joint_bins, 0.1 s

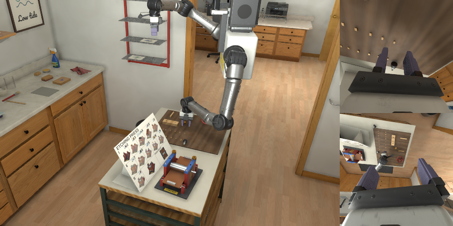R joints 122 21 -99 79 -62 98 -123, 544 -87 700, 0 0 -100, 0 -100 0, 94. L joints 5 21 -47 108 17 -95 -47, 311 102 98, 1 0 -100, -99 13 0, 39. Torso joints 748. Base. Camera 345 1841 1195, 4 -86 -50, -100 -5 1

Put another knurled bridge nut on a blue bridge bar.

128 128 128 128 128 128 128 255 130 115 126 117 121 128 140 107 128 128 128 128
